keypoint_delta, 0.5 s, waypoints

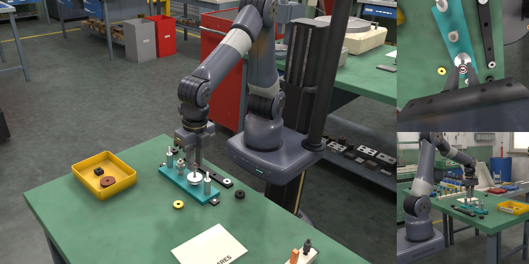R -7 563 782, 0 100 0, 74 0 67, 20. Base. Camera 1475, 0 51 86, 100 -1 0

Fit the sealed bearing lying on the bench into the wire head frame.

R500512500515500513485500487 B500500500
